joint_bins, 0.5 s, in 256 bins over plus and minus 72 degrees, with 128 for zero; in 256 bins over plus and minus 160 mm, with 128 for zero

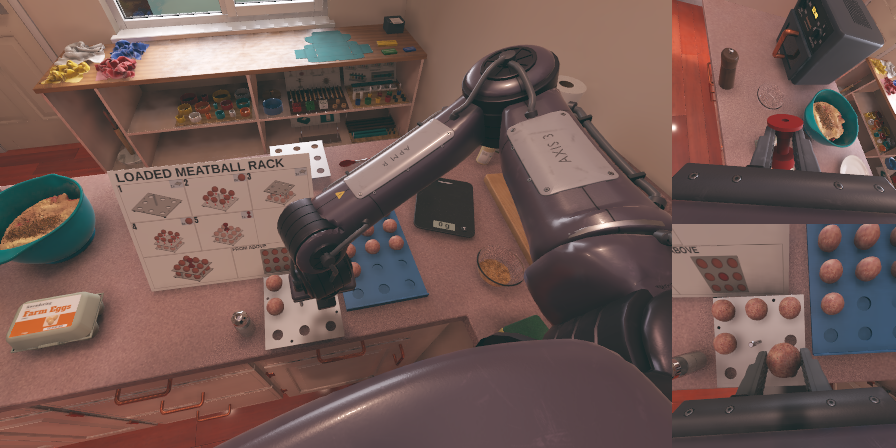R joints 94 28 -116 125 -73 -28 16, 379 -107 116, 30 -6 -95, -19 -98 1, 38. L joints 118 97 -102 121 -77 -35 -8, 481 506 346, 61 42 -67, 77 -51 38, 21. Torso joints 904. Base. Head -23 53. Camera 124 -27 693, 55 -24 -80, -40 -92 0

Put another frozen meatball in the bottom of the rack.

122 90 127 106 129 131 140 80 128 127 129 128 127 128 129 22 126 128 128 128 128 128
